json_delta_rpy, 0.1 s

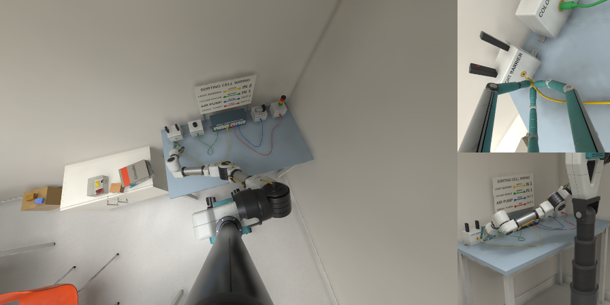R 631 252 46, 78 0 -63, -63 1 -78, 7, tips 0 -14 200, 8 2 198, -7 2 198. Base. Camera 30 -16 1180, 35 -10 -93, -27 -96 0

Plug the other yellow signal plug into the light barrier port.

{"arm": {"position": {"x": 2.8, "y": -0.1, "z": -0.1}, "rotation": {"roll": -0.1, "pitch": 0.2, "yaw": -0.3}, "grip": 0.03}}
